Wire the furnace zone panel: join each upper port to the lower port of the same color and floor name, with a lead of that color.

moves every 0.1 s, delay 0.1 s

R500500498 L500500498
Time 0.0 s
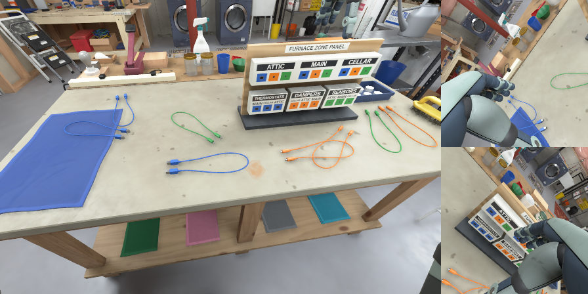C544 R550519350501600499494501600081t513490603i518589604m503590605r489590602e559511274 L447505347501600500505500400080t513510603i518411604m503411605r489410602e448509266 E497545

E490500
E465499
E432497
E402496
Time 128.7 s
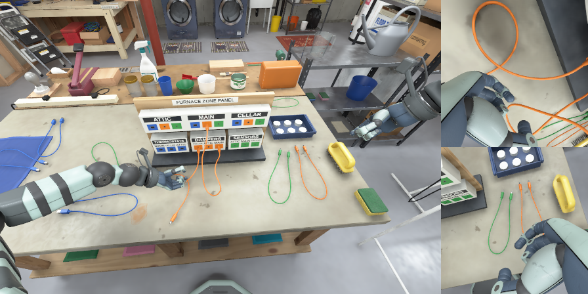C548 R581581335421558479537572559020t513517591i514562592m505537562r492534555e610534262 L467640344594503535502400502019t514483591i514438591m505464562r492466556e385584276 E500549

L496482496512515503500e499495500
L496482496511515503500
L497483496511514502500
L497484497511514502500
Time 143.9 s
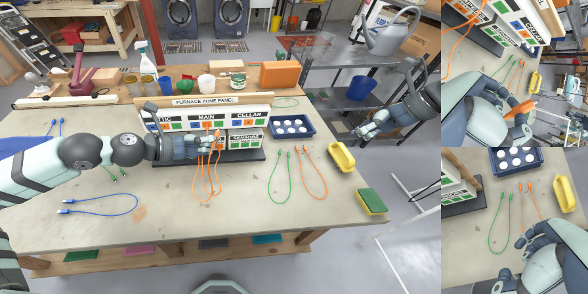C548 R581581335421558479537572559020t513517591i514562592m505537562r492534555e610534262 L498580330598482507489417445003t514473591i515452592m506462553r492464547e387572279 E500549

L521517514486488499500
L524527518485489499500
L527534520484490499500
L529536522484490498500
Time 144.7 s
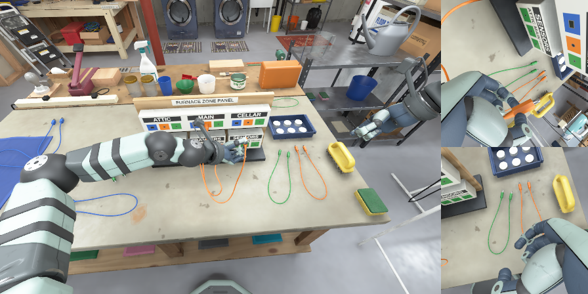C548 R581582334421558479537572559020t513517591i514562592m505537562r492534555e609534262 L520606350589490544495401487003t514473590i515452592m506462554r492464547e412580300 E500549

L518526528489493499500t501491496i502509495r500499500
L511517532492495499500t501490496i502510495
L505510533495497500500i501509495
L500504531t501492497i500508496
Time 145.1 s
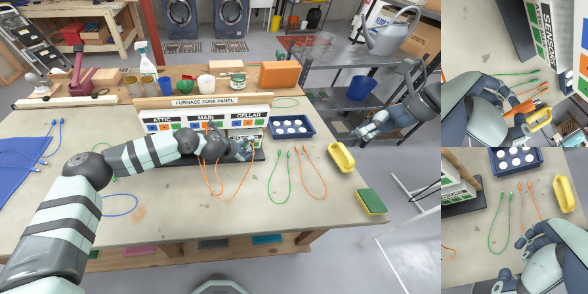C548 R581582334421558479537572559020t513517591i514562592m505537562r492534555e609534262 L527617364585496553494400502002t514472590i517453592m506462553r492463547e426584305 E500549

L498500526t501495498i499505497
L497498517
L498498508m500500501
L498499503
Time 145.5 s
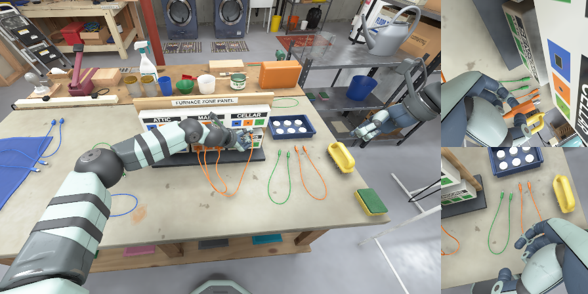C548 R581582334421558479537572559020t513517591i514562592m505537562r492534555e609534262 L527618374584496554494400503003t514473590i515452592m506462552r492463547e432583307 E500549

hold
hold
hold
L499498500498499499500
L499497502496499499500
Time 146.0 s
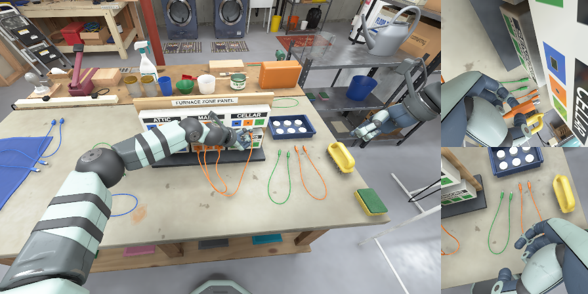C548 R581582334421558479537572559020t513517591i514562592m505537562r492534555e610534262 L527618375584496554494400503003t514473590i515452592m506462553r492463547e433583307 E500549

L498497503495499500500
L498497503495499500500
L498498504496499499500
L498499504
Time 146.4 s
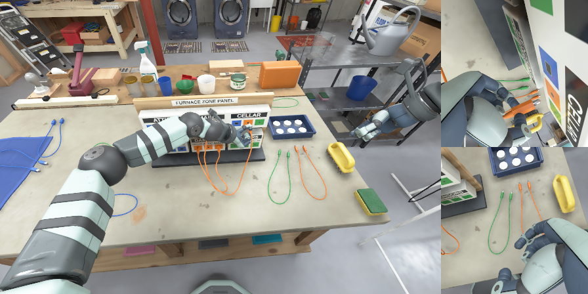C548 R581582334421558479537572559020t513517591i514562592m505537562r492534555e609534262 L527617376583500555493401510003t514473590i515452592m506462553r492463547e435581307 E500549

L498499505
L499499504
L499499503
L498499502
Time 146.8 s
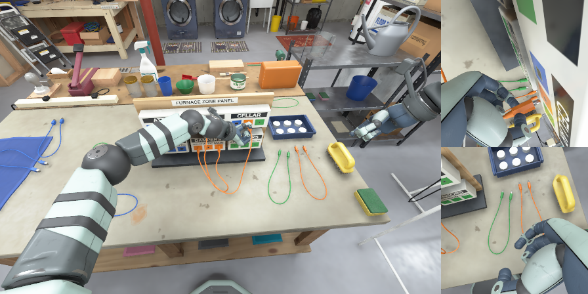C548 R581582334421558479537572559020t513517591i514562592m505537562r492534555e610534262 L526617379583500555492401511003t514473590i515452592m506462553r492463547e437581308 E500549

L498499501
L498499501
L499499501
L499499501
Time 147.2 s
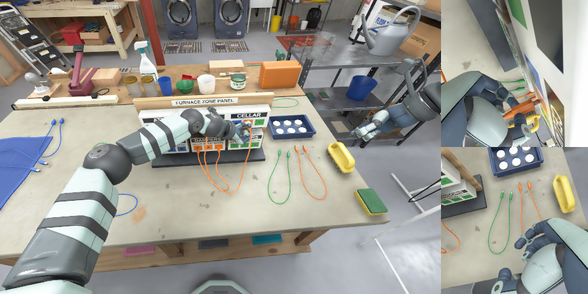C548 R581582334421558479537572559020t513517591i514562592m505537562r492534555e609534262 L526617380583500555492401511003t514473590i515452592m506462553r492463547e437580308 E500549

L499499501
L498499502
L498499503r500501500
L498499504t502493498i501507497
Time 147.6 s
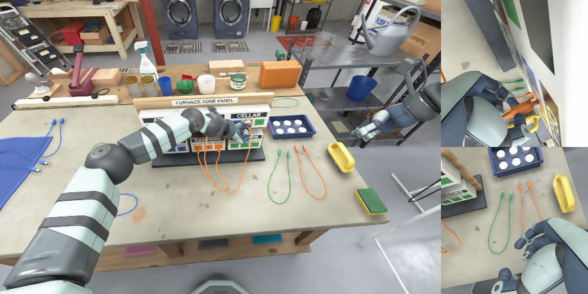C548 R581582334421558479537572559020t513517591i514562592m505537562r492534555e609534262 L526617381583500555492401511003t513472590i515452592m506462553r492463547e438580308 E500549

Lt502492497i501508496
L498499499t503491497i502509496m500500499
Li502509495r500499500
hold
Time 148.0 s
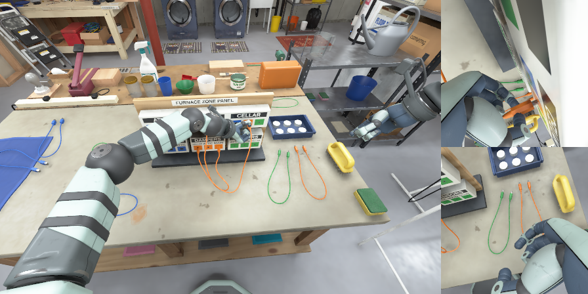C548 R581582335421558479537572559020t513517591i514562592m505537562r492534555e609534262 L526617381583500555492401511002t513472590i516452592m506462553r492464547e439580308 E500549

hold
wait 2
Lt503489494i502512493m500500501
L497499503499501500500t503482490i503517488r500501501
L497499505497501500500t504480489i504519487r500501500
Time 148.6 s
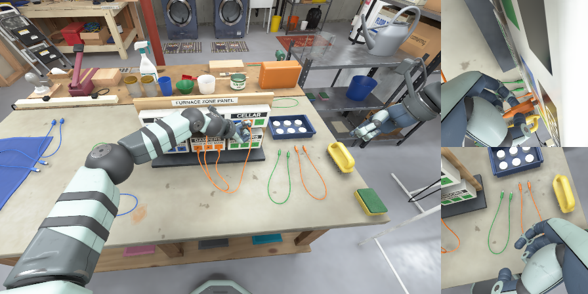C548 R581582334421558479537572559020t513517591i514562592m505537562r492534555e609534262 L526617381583500555492401511002t513472590i516452592m506462553r492463547e439580308 E500549

L497498506t504481489
L497498506499500500500m500500499
L496498505499500500500
L496498506499500500500
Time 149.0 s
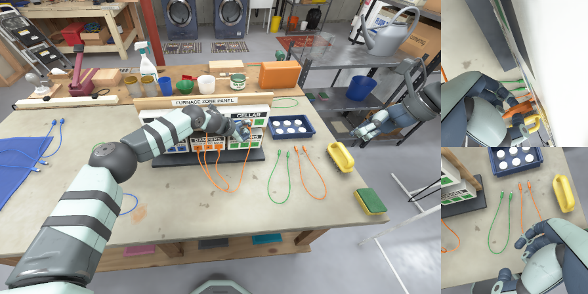C548 R581582335421558479537572559020t513517591i514562592m505537562r492534555e609534263 L526617383584502554493401514001t512471590i515452591m506462553r492464547e441579309 E500549

L496497507
L496497507499499500500
hold
L496497507
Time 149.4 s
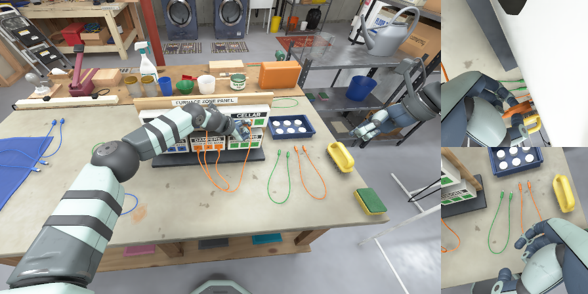C548 R581582335421558479537572559020t513517591i514562592m505537562r492534555e609534263 L526617383585503553493402517001t511470589i515452592m506462552r492464547e442578309 E500549

L495497507
L495496507
hold
L497496508
